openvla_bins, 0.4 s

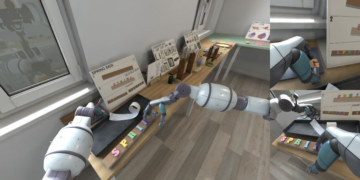R 104 185 717, -26 96 -6, -83 -20 53, 55, tips 21 6 153, 21 108 154, 8 55 93. L -232 153 842, 40 39 83, 77 35 -54, 25, tips 24 -27 133, 25 -89 135, 9 -54 92. Base. Camera 633, -3 -80 -60

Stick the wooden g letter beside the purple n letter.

128 128 128 128 128 128 121 128 128 128 128 128 127 128 128 128 127 130 130 128 128 128 52 128 129 128 128 132 128 128 128 128 128 128 128
